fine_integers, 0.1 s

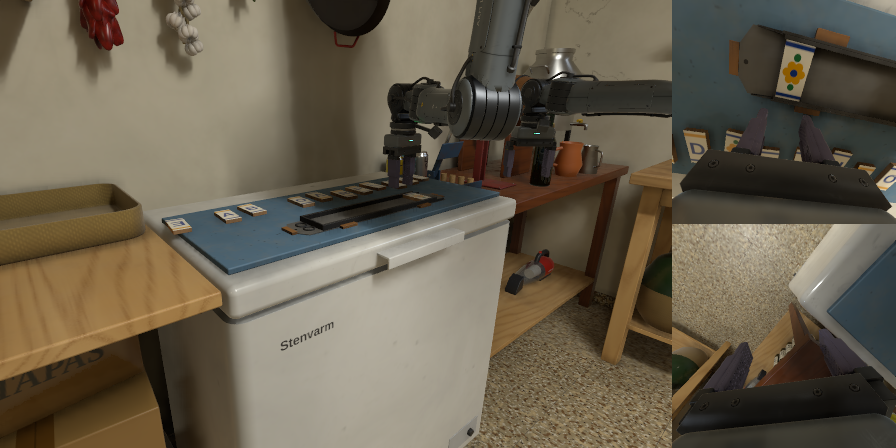R 463 -15 64, 0 0 -100, 0 100 0, 94. L 394 340 51, 0 0 -100, -67 74 0, 45. Base. Camera -629 492 271, 95 2 -31, 2 -100 0
46280,-1505,6394,-1,31411,-4,9400,39428,34038,5079,11285,-29283,39,4518,0,0,0

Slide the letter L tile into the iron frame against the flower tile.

46276,-1485,6427,-1,31416,0,9400,43176,36907,5079,11668,-29133,39,4518,-12,-6,3
